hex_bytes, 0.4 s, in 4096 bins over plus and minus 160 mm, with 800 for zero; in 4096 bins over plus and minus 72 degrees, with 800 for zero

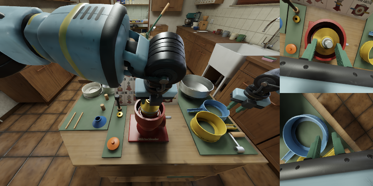R 502 396 315, 10 98 15, 86 -1 -50, 28. L 42 263 247, -2 92 38, 100 1 1, 46. Base. Head 0 42. Camera 1287, 0 67 74, 100 0 0

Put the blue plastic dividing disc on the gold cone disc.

800800800800800800BE18747F86E580080080094A800800800800800
